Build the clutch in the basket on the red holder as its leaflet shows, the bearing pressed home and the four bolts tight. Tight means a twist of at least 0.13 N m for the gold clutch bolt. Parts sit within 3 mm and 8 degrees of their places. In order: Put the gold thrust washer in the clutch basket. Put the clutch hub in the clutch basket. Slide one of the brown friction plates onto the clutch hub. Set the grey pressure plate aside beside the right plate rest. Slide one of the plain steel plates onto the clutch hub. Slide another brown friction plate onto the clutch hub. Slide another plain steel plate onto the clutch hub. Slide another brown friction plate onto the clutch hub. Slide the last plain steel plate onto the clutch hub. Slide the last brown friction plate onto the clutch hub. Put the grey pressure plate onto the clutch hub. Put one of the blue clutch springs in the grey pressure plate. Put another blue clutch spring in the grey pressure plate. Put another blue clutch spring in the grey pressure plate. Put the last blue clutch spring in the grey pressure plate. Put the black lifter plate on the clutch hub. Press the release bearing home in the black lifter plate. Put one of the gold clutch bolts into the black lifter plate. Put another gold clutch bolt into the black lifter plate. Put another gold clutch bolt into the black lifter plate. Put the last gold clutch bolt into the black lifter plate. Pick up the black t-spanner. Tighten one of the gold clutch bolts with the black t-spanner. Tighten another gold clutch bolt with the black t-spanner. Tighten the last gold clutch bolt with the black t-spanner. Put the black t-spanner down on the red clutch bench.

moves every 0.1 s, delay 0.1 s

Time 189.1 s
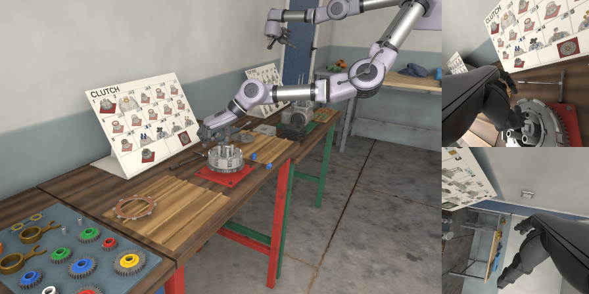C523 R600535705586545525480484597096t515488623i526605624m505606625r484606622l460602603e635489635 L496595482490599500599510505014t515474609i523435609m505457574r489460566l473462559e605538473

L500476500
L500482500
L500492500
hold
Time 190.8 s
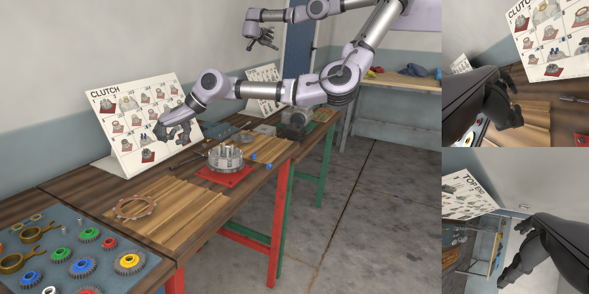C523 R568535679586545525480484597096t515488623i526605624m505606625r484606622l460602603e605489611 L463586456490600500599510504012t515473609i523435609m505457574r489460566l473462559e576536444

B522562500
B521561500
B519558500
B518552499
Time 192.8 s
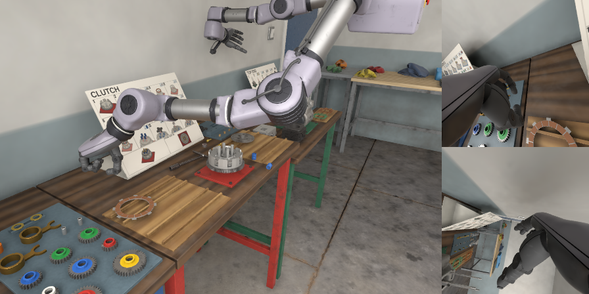C523 R527535646586545525480484597096t515488623i526605624m505606625r484606622l460602603e561489575 L428594424495600501600505498012t515473609i523435609m505457574r489460566l473462559e534537408

L519537504500507496500
L511530503500504497500
L504521501
L501511500
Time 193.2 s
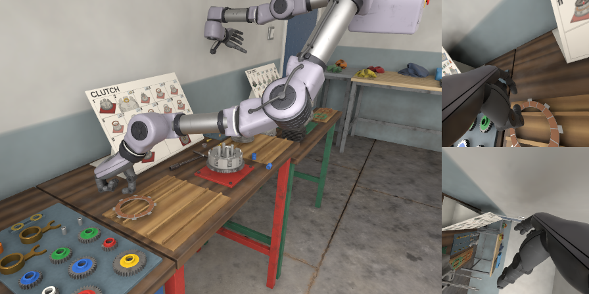C523 R527535646586545525480484597096t515488623i526605624m505606625r484606622l460602603e561489575 L435609426501600501599500489012t515473609i523435609m505457574r489460566l473462559e537540411

L501504500
hold
hold
hold
hold
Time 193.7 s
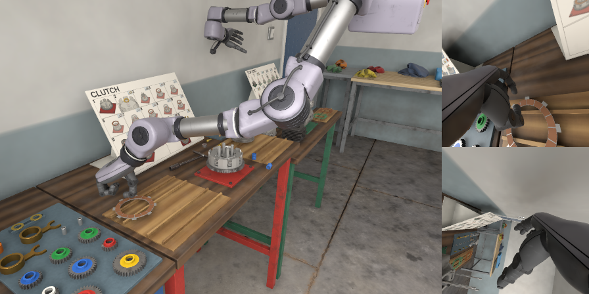C523 R527535646586545525480484597096t515488623i526605624m505606625r484606622l460602603e561489575 L435611426501600501599500489012t515473609i523435609m505457574r489460566l473462559e537541413

L499507499499500501500
L499513499499501501500
L500515500499501501500
L500512500
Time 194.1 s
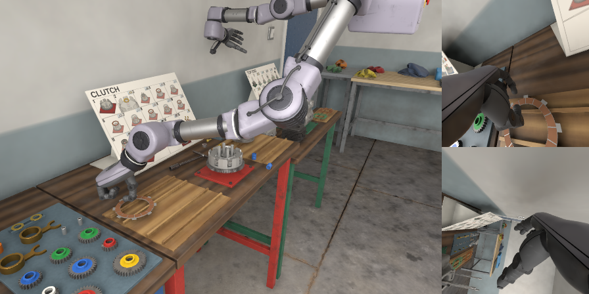C523 R527535646586545525480484597096t515488623i526605624m505606625r484606622l460602603e561489575 L434614426500600500599500488012t515473609i523435609m505457574r489460566l473462559e536541415

L501508500
L500504500
hold
hold
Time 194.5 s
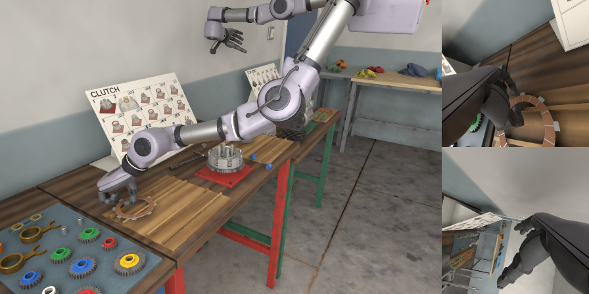C523 R527535646586545525480484597096t515488623i526605624m505606625r484606622l460602603e561489575 L435617426499600499599501488012t515473609i523435609m505457574r489460566l473462559e535542417

L500500500t500499500i500501501
Lt500496500i500505501
Li500505500
Lt500496500i499506500
Li499506500
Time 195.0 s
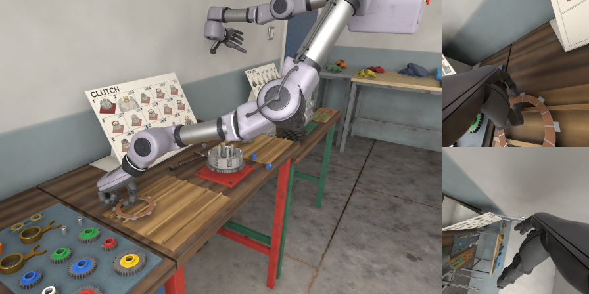C523 R527535646586545525480484597096t515488623i526605624m505606625r484606622l460602603e561489575 L434617426499600499599501488007t515470609i522439610m505457574r489460566l473462559e535542417

Lt500498500i499505500
Lt500497499i499506499
Lt500496499i500506499
Lt500500499i500501499
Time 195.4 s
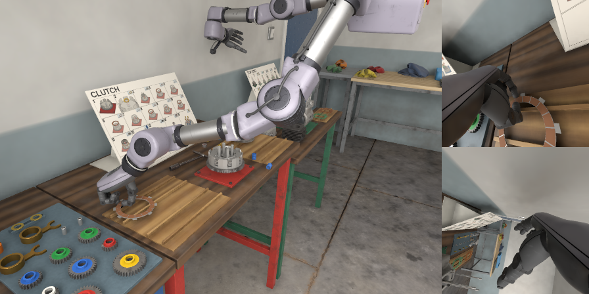C523 R527535646586545525480484597096t515488623i526605624m505606625r484606622l460602603e561489575 L434617426499600499599501488001t516467609i522445610m505457574r489460566l473462559e535542417

Lt501496498i500504497m500500499r500500499l500500499
Lt501492496i499507495m500500497r500500497l500500497
Lt502490495i500509494
Lm500500497r500500497
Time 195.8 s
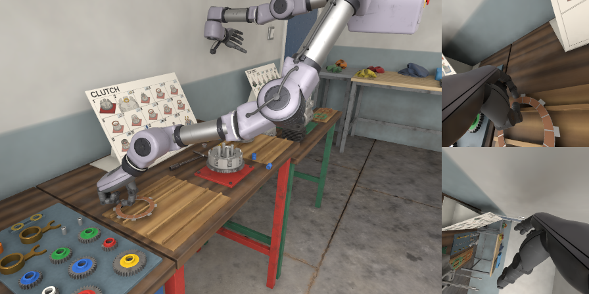C523 R527535646586545525480484597096t515488623i526605624m505606625r484606622l460602603e561489575 L434617426499600499599501488001t515467608i521446610m505457573r489460565l473462558e535542417

Lt502489495i499510494m500500497r500500497l500500498
Lm500500497l500500498
Lm500500497r500500497l500500498
Lm500500497l500499498
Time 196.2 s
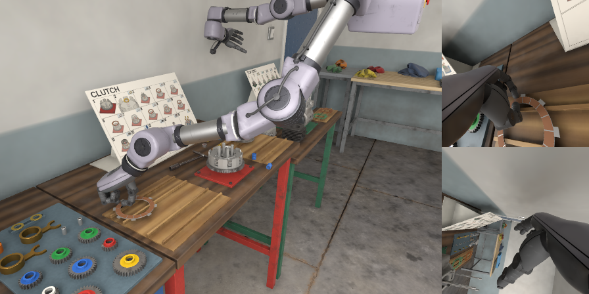C523 R527535646586545525480484597096t515488623i526605624m505606625r484606622l460602603e561489575 L434617426499600499599501488001t515467608i521446610m505457569r489460560l473462555e535542417

Lm500500497r500499497l500499498
hold
Lm500500497r500499498l500499498
hold
